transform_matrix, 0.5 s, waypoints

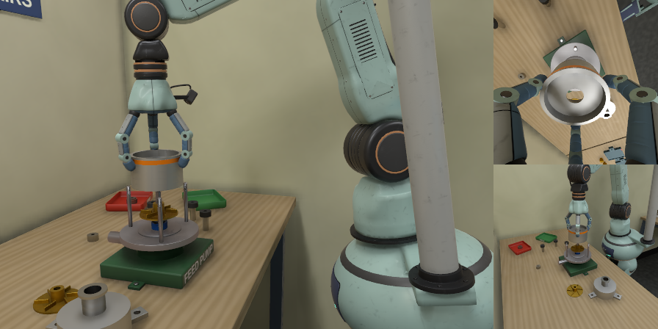R 380 152 217, -1 -1 -100, -51 86 0, 91, tips 0 -55 147, 47 27 146, -44 25 147. Base. Camera 26 799 356, 25 -95 -20, -97 -26 0
matrix: -0.863 -0.505 -0.007 0.380 -0.505 0.863 -0.008 0.152 0.010 -0.003 -1.000 0.217; gripper: 0.091; thumb: 0.000 -0.055 0.147; index: 0.047 0.027 0.146; middle: -0.044 0.025 0.147
base: 0.000 0.000 0.000

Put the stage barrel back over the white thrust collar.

matrix: -0.863 -0.505 -0.007 0.380 -0.505 0.863 -0.008 0.152 0.010 -0.003 -1.000 0.178; gripper: 0.076; thumb: 0.000 -0.034 0.144; index: 0.018 0.010 0.140; middle: -0.017 0.011 0.140
